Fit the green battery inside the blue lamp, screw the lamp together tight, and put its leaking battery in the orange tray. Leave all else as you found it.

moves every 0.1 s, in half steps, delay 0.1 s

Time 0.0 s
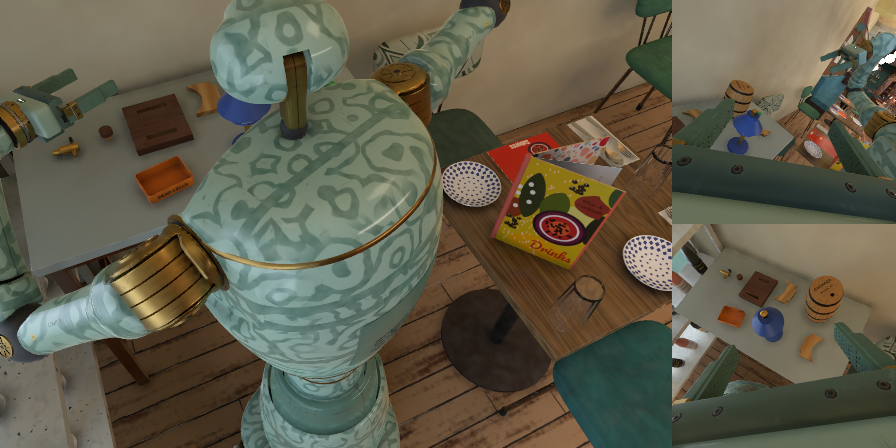C554 R494628492441573535542491590110e573642485 L401641424558507581580474445110e382692335

hold
B500497499
B500490496
R503500501 L503498501 B500479491
B500469487
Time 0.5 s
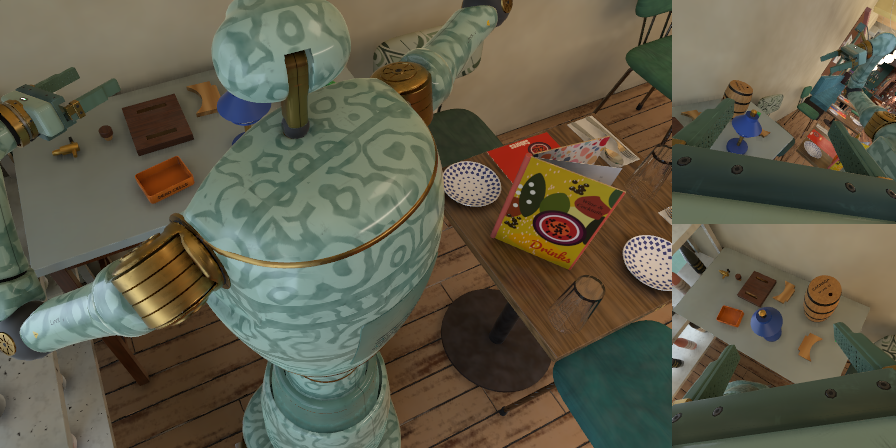C554 R496628493441573535543491590110e574642486 L402641426559507581579474445110e382692336

B499461484
B499455481
B499451479
B499450479
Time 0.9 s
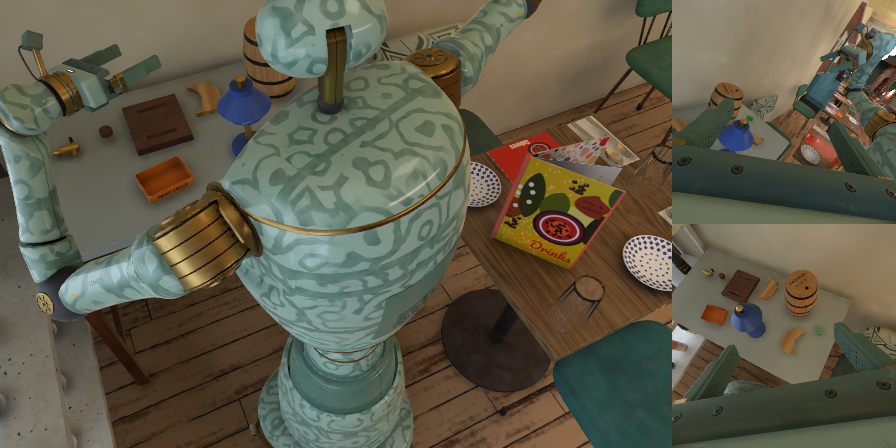C554 R514628506443573538548491588110e590642493 L418641443563507578576474441110e392692352

B499452480
B499455482
L499500496 B500461484
B500470488
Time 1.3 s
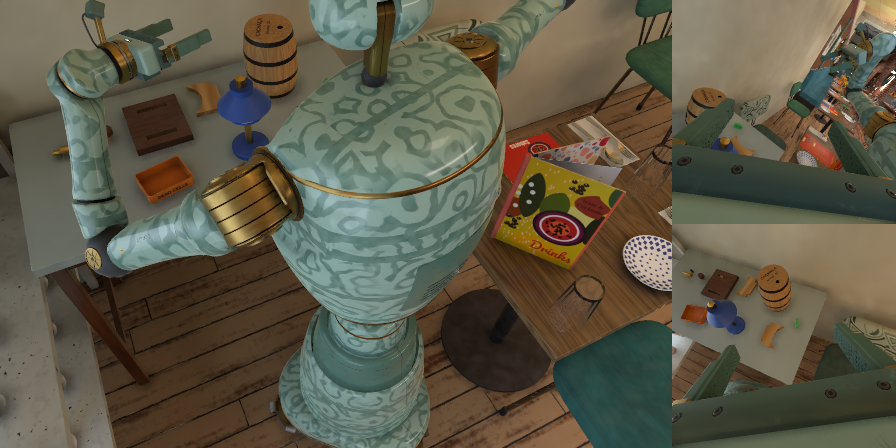C554 R536628519445573541552492585110e611642502 L436641462567507574573474437110e405692373

B500480491
B500490496
hold
hold
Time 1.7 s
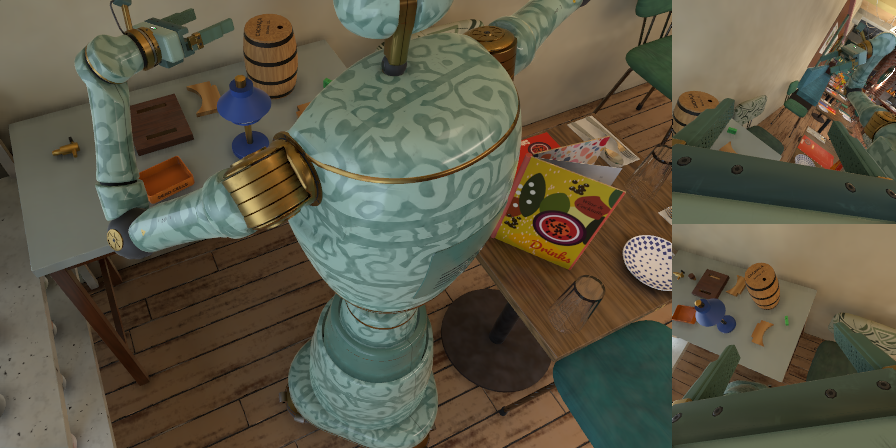C554 R544628523446573542554492584110e621642505 L443641469568507573572474435110e412692382

hold
hold
hold
hold
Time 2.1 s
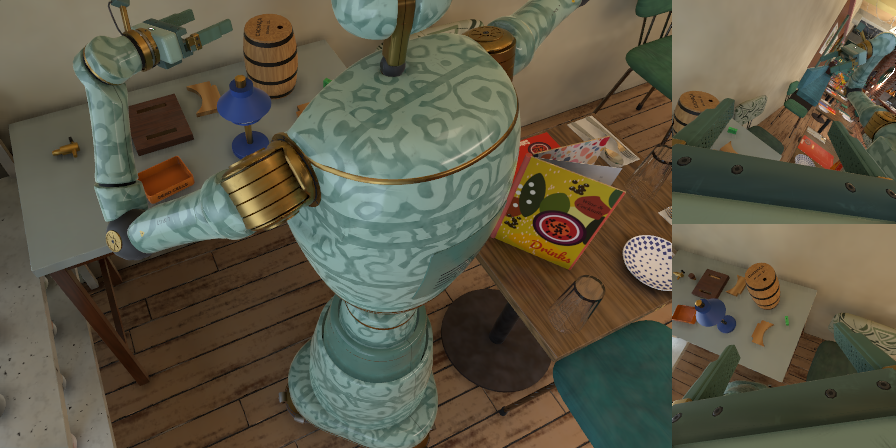C554 R544628523446573542554491584110e621642505 L443641468568507573572474435110e412692382

hold
R500502500 L500502500
R500512500e500512500 L500512500e487502485
R500528500e499528503 L500528500e477510476
